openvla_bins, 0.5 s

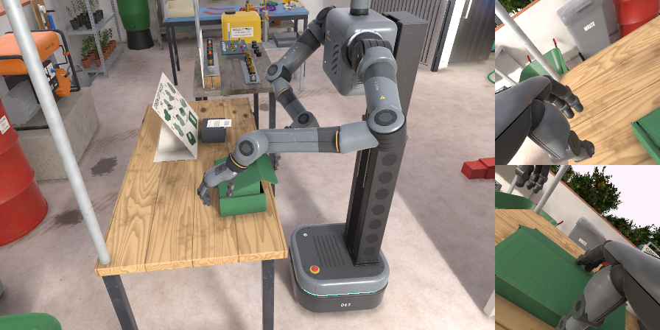R 54 -5 1345, -33 81 48, -93 -21 -30, 96, tips 17 -11 122, 29 105 124, 6 106 124, -18 105 121. L -91 91 1121, 2 75 66, 99 -10 9, 47, tips 17 -14 124, 26 -78 125, 6 -79 125, -15 -78 121. Base. Camera 1655, -3 -83 -55

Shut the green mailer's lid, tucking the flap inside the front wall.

108 126 124 123 113 151 255 128 128 128 128 128 128 128 127 128 128 128 128 128 128 128 128 128 128 125 128 128 128 128 128 128 128 128 128 128 128 128 128 128 128
